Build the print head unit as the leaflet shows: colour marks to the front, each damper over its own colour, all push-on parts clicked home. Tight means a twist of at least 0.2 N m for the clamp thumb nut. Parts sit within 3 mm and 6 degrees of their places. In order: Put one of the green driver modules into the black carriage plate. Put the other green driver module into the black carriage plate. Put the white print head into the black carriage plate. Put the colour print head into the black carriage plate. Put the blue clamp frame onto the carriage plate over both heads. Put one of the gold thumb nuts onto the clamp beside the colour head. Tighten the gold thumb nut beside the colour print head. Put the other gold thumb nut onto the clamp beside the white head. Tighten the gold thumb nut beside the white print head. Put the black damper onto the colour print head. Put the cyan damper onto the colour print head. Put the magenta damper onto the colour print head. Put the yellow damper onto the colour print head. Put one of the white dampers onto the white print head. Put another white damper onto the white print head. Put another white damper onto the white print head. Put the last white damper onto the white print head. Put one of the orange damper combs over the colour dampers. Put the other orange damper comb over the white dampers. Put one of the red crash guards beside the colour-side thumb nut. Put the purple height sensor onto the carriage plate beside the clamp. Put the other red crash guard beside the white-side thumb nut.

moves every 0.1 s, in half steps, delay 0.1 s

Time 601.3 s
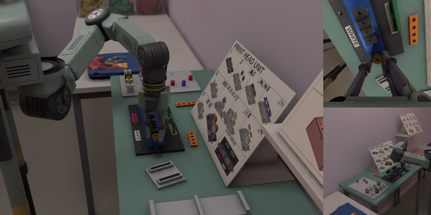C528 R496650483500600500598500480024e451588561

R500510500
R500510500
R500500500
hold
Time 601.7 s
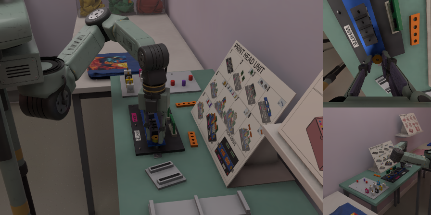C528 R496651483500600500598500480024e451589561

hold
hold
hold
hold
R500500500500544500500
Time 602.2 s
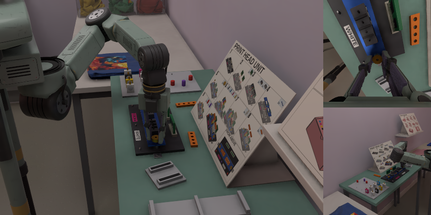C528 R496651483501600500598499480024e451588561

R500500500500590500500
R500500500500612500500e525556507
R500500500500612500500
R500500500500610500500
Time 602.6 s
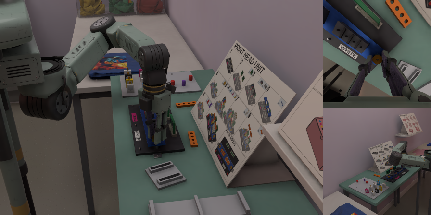C528 R496651483500600500560500420024e455599563

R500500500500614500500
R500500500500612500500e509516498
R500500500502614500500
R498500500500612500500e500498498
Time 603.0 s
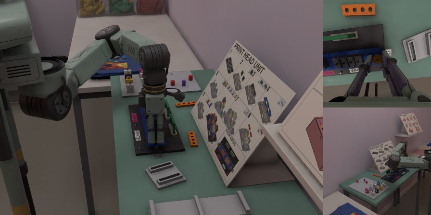C528 R496651483500600500483500402024e457605563

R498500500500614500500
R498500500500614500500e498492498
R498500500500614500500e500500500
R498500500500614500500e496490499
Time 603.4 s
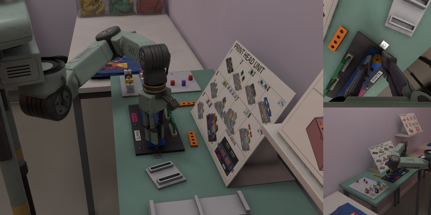C528 R496651483500600500415500447024e457605563

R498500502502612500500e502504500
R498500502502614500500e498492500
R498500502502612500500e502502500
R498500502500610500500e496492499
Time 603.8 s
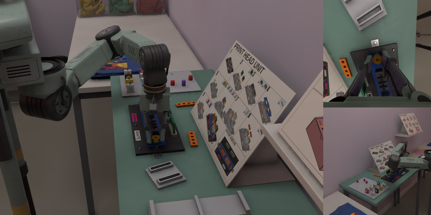C528 R496651483500600500403500526024e458604563

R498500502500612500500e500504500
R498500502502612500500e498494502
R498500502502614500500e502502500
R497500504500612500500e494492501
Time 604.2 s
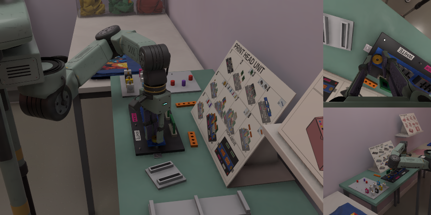C528 R496651483500600500453500588024e458604563

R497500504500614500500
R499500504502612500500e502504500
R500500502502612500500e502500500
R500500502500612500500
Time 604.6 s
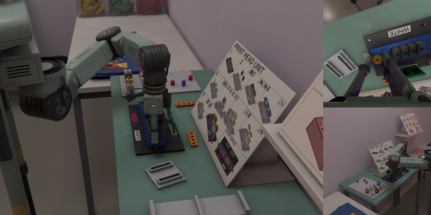C528 R496651483500600500534500594024e458605563

R500500502500596500510
R500500502500522500508
R500500502502442500500
R500500502500398500500e480450498
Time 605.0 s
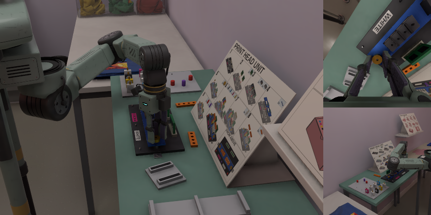C528 R496651483500600500551500586032e459607563

R500500500500390500500
R500500500500390500500
R500500500500390500500
R500500500500390500500
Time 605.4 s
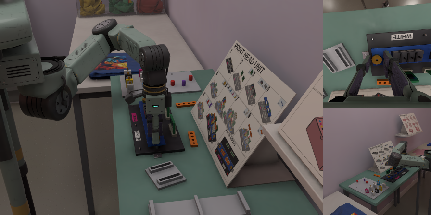C528 R496651483500600500473500596032e454596563

R500498500500392500500
R502498500498390498500e488482498
R500500500498392498500e494494499
R500502500500392500500e500502502
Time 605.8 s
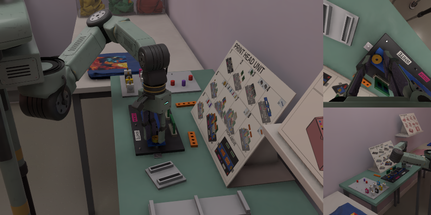C528 R496651483501600500413500549032e452590562

R500500500500390502500e504506501
R500500500500392500500e499504504
R500500500500392500500e500500502
R500500500500392500500e498496500
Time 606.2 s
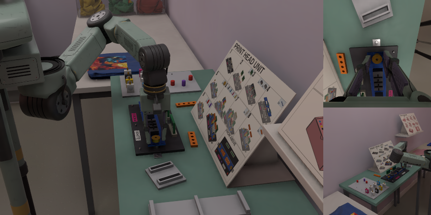C528 R496651483500600500404500471032e452590562

R500500500500392500500e502508502
R500500500500390500500e498496500
R500500500500392500500e500502502
R500500500500390500500e496490497
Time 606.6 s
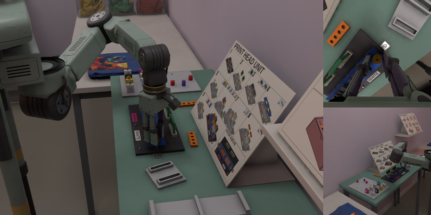C528 R496651483500600500453500411032e452590562

R500500500500392500500e500502500
R500498500500392500500e500500500
R500500500500392500500e502506500
R500500500500390500500e498494498
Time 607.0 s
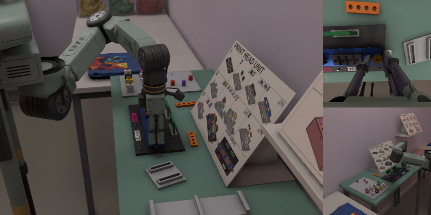C528 R496651483500600500531500405032e452590562

R500500500500400500500e502502500
R500500500500436500500
R500500500500476500500
hold
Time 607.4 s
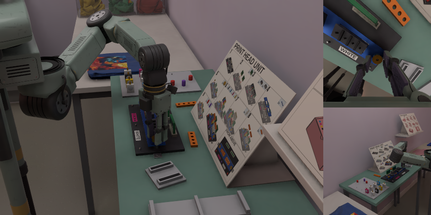C528 R496651483500600500572500431032e452590562

hold
R500500500500546500486e511528504
R500500500500590500500
R500502500500606500500
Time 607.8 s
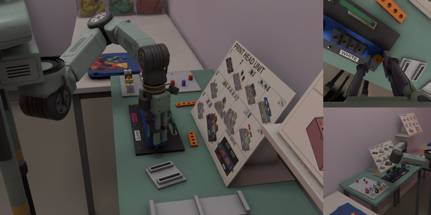C528 R496651483500600500547500412027e453595563

R500502500500608500500
R500502502502608500500e524554503
R500500502502610500500e514530501
R500502502500608500500e504512499
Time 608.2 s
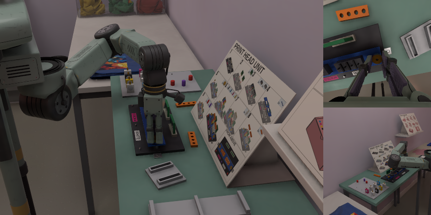C528 R496651483500600500470500405024e457604563

R500502502500610500490e502508500
R500502502500608500500e498496500
R500500502500610500500e498500502
R500502502500608500500e498498500
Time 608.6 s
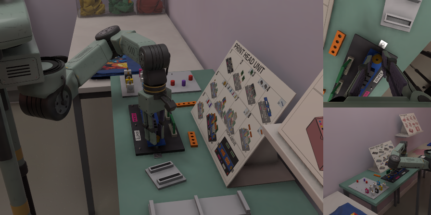C528 R496651483500600500410500455024e457605563

R500500502502608500500e500498502
R500500502500608500500e498492498
R500500502500610500500
R500500502500610498500e498498500
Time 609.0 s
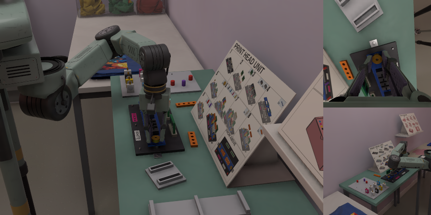C528 R496651483500600500405500532024e458605563

R500500502500610498500e498498500
R498502502500608498500e496492497
R500502502500608500500e500502500
R498500502500608500500e496492499
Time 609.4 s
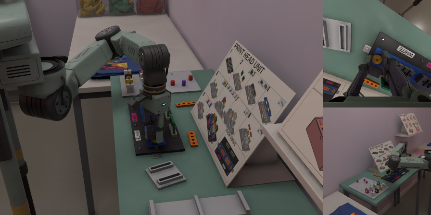C528 R496651483500600500457500590024e457605563

R498500502500610500500e500502500
R498500502500610500500e500500498
R498500502500610500500e502506498
R498500502500610500500
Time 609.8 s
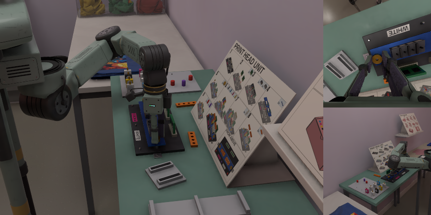C528 R496651483500600500536500593024e458605563

R498502502500594500510e510530500
R498500502500520500508
R500500502500440500500
R500500500500398500500
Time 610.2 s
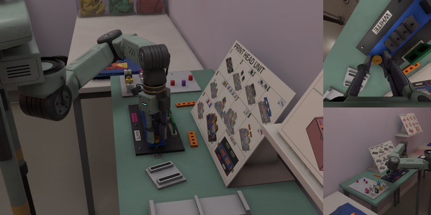C528 R496651483500600500552500585032e458606564

R500500500500390500500
R500500500500390500500
R500500500500392500500
R500500500500394500500e479446492
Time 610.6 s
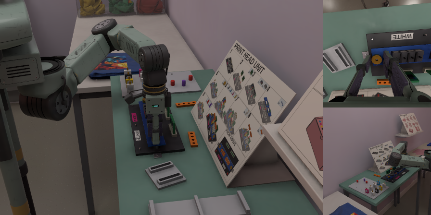C528 R496651483500600500475500597032e454596563

R500500500500390500500e481452492
R500500500500390500500e493482496
R500500500498392500500e500508502
R500500500498392500500e498504502
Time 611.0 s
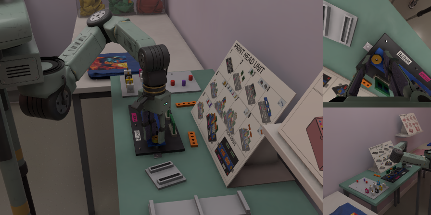C528 R496651483500600500414500550032e452591562

R500500500500390500500e500500500
R500500500500392500500e498494498
R500500500500392500500e500498498
R500500500500390500500e498496500
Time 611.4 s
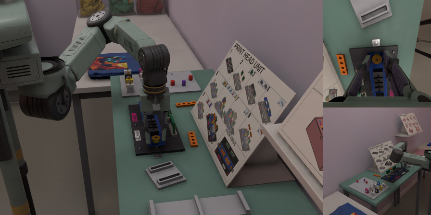C528 R496651483500600500404500473032e452590562

R500500500500392500500e504508501
R500500500500390500500e498496500
R500500500500392500500e500502500
R500498500500392500500e500500500
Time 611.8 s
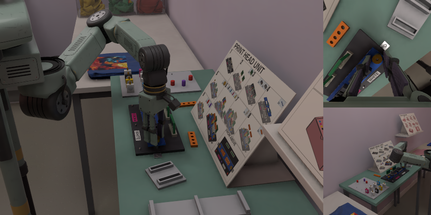C528 R496651483500600500452500412032e452590562

R500500500500390500500e502506502
R500500500500392500500e498496500
R500500500500394500500e500500500
R500500500500392500500e498494498
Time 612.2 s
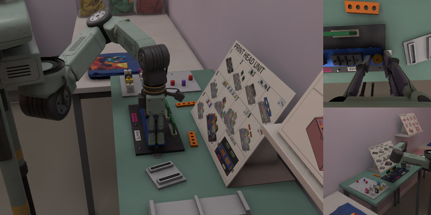C528 R496651483500600500529500404032e452590562

R500500500500398500500e502502500
R500500500500436500500
R500500500500476500500
hold
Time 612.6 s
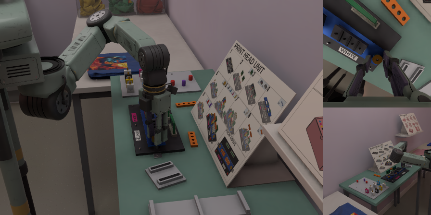C528 R496651483500600500571500429032e451590562

hold
R500500500500544500486e511528504
R500500500500588500500
R500500500500608500500
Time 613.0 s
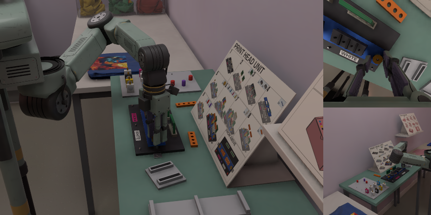C528 R496651483500600500545500411029e453595563

R500500500500608500500
R498500500500608500500
R498500500500610500500
R498500500500610500500e509516498
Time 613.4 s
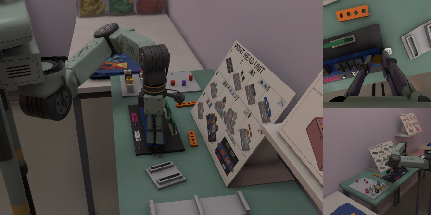C528 R496651483500600500468500405024e457604564

R498500500502608500490e502500500
R498500500502608500500e498492502
R498500502500606500500e498500500
R498500502500608500500e496494499
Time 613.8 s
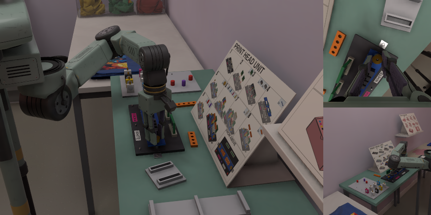C528 R496651483501600500410500456024e457604564

R498500502502610500500
R498500502502610500500e500494498
R498500502502610500500e500496500
R498500502502610500500e496488501
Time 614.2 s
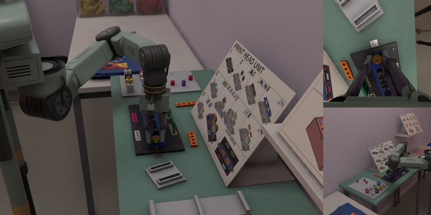C528 R496651483500600500406500533024e457604563

R498500502502610500500e502504500
R498500502500608500500e500500498
R498500502500608500500e500502500
R497500504500610500500e496494499
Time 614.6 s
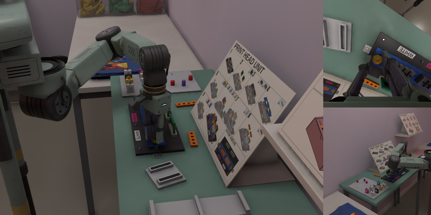C528 R496651483500600500458500591024e458605563

R499500504502610500500e498496502
R499500504502608500500e502504500
R500500502500610500500e500500500
R500500502500610500500
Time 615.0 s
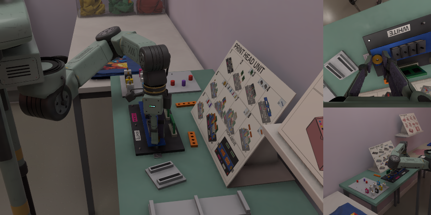C528 R496651483500600500536500593024e458605563

R500500502500592498510
R500500502500520498508
R500500502500442500500e485468501
R500500500500400502500
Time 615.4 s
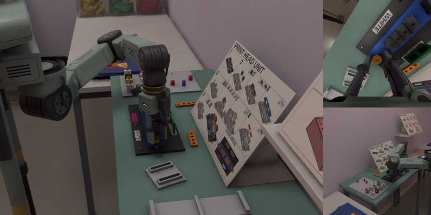C528 R496652483500600500551500586032e458605564

R500500500500392500500
R500500500500390500500
R500500500500392500500
R500500500500392500500
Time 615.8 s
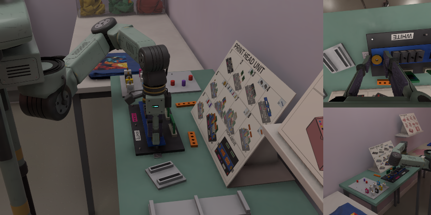C528 R496651483500600500474500597032e454595563

R500500500500394500500e487470495
R500500500500390500500e490482498
R500500500498390500500e496498501
R500498500500392500500e498498502
